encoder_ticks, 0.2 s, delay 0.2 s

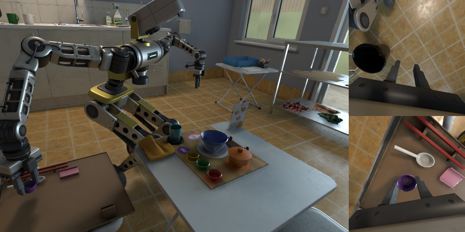R joints 69 127 -122 80 118 -47 -68, -20 -668 490, 0 1 -100, -11 99 1, 45. L joints 47 105 -62 131 89 -73 29, 265 399 597, 0 0 -100, 0 100 0, 36. Torso joints 88. Base. Camera 605 -1009 1012, -31 86 -41, 93 35 4
2835,3489,662,2959,3385,1514,1276,45,2587,3240,1347,3535,3060,1213,2373,36,88,0,0,2048

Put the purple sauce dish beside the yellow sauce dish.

2780,3497,711,3037,3359,1532,1349,35,2587,3240,1347,3535,3060,1213,2373,36,88,0,0,2048
